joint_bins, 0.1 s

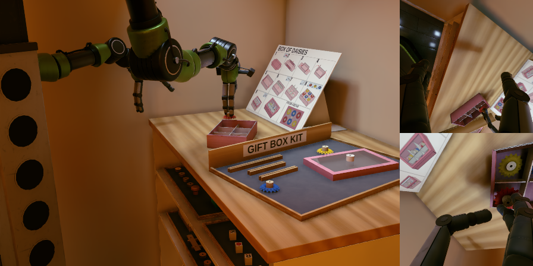R joints -5 12 82 18 -34 159, 682 -136 108, 36 10 -93, -89 -27 -37, 31, tips 0 27 115, 12 85 142, -12 65 147. L joints -5 -4 101 23 -39 157, 573 131 109, 33 -17 -93, 88 -29 37, 126, tips 0 75 146, 12 -74 147, -12 -74 147. Torso joints 720. Base. Camera -574 -873 413, 78 55 -28, 57 -82 -3

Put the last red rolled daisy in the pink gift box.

128 128 128 128 128 128 62 128 128 128 128 128 128 128 128 128 128 128 128 128 128 128 255 128 128 128 128 128 128 128 128 128 128 128 128 128
